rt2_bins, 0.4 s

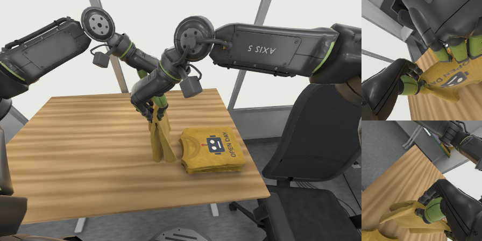R 368 130 265, 12 3 -99, -22 97 0, 4, tips 14 29 124, 21 48 125, 3 48 126, -13 48 122, -28 49 109. L 503 163 264, 17 5 -98, -22 97 1, 0, tips 17 -50 122, 21 -69 124, 3 -62 126, -13 -61 122, -28 -64 109. Base. Head 8 45. Camera 103 13 533, 70 10 -71, 14 -99 0

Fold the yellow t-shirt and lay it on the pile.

0 112 116 114 127 132 128 255 128 128 128 128 128 128 128 128 128 128 128 128 128 128 128 113 115 114 127 132 128 255 128 128 128 128 128 128 128 128 128 128 128 128 128 128 128 128 128 128 128 128
